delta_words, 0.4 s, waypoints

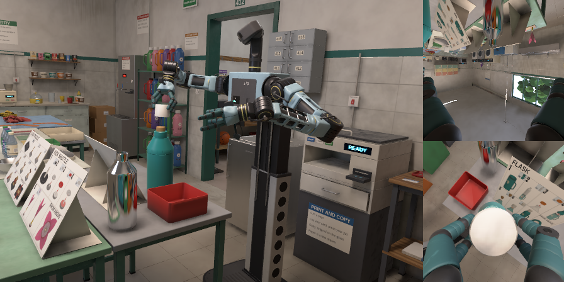R -234 160 1630, -12 91 -41, -96 -1 27, 58, tips 19 -37 131, 19 37 131, -19 38 131, -19 -38 131. L -27 153 1170, -96 24 12, -13 1 -99, 112, tips 19 94 113, 19 -94 113, -19 -94 113, -19 94 113. Base. Camera 590, 1 19 98, 100 -5 0

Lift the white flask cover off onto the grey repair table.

R right 5 down 21 away 73 cw 4 close 15t500508499i500489499m500488499r500513498 L up 1 away 2 tipaway 0t500500500i500499499m500499499r500501499 B500500500
